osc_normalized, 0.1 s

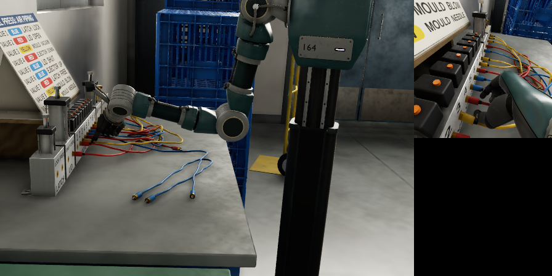R 91 -659 51, 7 -52 -85, -97 -23 6, 15, tips 14 25 125, 15 66 126, 6 43 74, -10 40 66, -22 39 59. Base. Camera 1370 104 492, -92 -28 -28, -31 95 5

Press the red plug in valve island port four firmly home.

[0.000, 0.000, 0.000, 0.000, 0.000, 0.000, 0.55, 0.000, 0.000, 0.000, 0.000, 0.000, 0.000, 0.000, 0.000, 0.000, 0.000, 0.000, 0.000, 0.000, 0.000, 0.000, 0.000, 0.000, 0.000]
